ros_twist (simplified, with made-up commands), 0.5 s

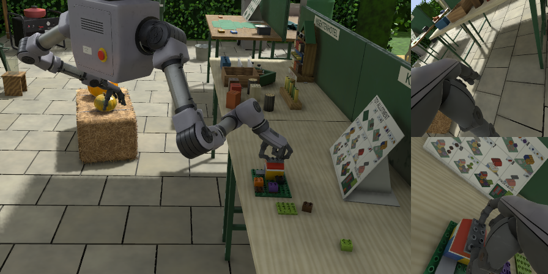R 342 -491 74, 2 -1 -100, 55 -83 2, 30, tips 15 17 108, 24 78 109, 5 45 63, -12 43 56, -28 41 51. L 345 480 24, 0 0 -100, -100 0 0, 96, tips 15 12 123, 26 -105 124, 5 -106 125, -16 -106 122, -40 -102 103. Base. Camera -955 -1280 819, 69 60 -40, 67 -74 4

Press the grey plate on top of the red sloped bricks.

right_twist: {linear: {x: 0.005, y: -0.004, z: 0.014}, angular: {x: 0.00, y: 0.00, z: 0.00}}
right_gripper: {position: 0.015}
right_thumb: {thumb_x: -0.001, thumb_y: -0.017, thumb_z: 0.004}
right_index: {index_x: 0.000, index_y: 0.019, index_z: 0.006}
right_middle: {middle_x: 0.000, middle_y: 0.000, middle_z: 0.000}
right_ring: {ring_x: 0.000, ring_y: 0.000, ring_z: 0.000}
right_little: {little_x: 0.000, little_y: 0.000, little_z: 0.000}
left_twist: {linear: {x: 0.000, y: 0.000, z: 0.000}, angular: {x: 0.00, y: 0.00, z: 0.00}}
left_gripper: {position: 0.096}
left_thumb: {thumb_x: 0.000, thumb_y: 0.000, thumb_z: 0.000}
left_index: {index_x: 0.000, index_y: 0.000, index_z: 0.000}
left_middle: {middle_x: 0.000, middle_y: 0.000, middle_z: 0.000}
left_ring: {ring_x: 0.000, ring_y: 0.000, ring_z: 0.000}
left_little: {little_x: 0.000, little_y: 0.000, little_z: 0.000}
cmd_vel: {linear: {x: 0.000, y: 0.000}, angular: {z: 0.000}}
